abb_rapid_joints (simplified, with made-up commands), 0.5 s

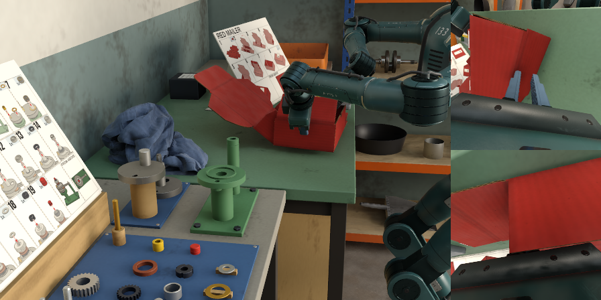R joints 88 26 -101 124 -133 87 -75, 435 -53 27, 58 0 -81, 4 100 3, 3. L joints 83 65 -84 101 124 -69 26, 448 208 86, -2 -67 -75, 2 75 -67, 21. Torso joints 284. Base. Camera 310 1572 523, 23 -91 -34, -97 -24 -3
T_ROB_R: MoveAbsJ [88.3,26.4,-101.5,123.7,-133.5,87.0,-74.9], v10, fine, tool0;
T_ROB_R: g_MoveTo 2.5;
T_ROB_L: MoveAbsJ [82.6,65.3,-83.8,100.6,123.6,-68.6,26.4], v10, fine, tool0;
T_ROB_L: g_MoveTo 20.5;
Set_torso [284.0];
Set_base [0.0,0.0,0.0];

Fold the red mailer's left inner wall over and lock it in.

T_ROB_R: MoveAbsJ [88.0,24.9,-102.6,122.7,-134.2,88.6,-74.2], v20, fine, tool0;
T_ROB_R: g_MoveTo 0.4;
T_ROB_L: MoveAbsJ [89.2,56.7,-88.3,105.3,107.8,-73.6,44.0], v80, fine, tool0;
T_ROB_L: g_MoveTo 50.5;
Set_base [-0.1,-0.1,0.0];
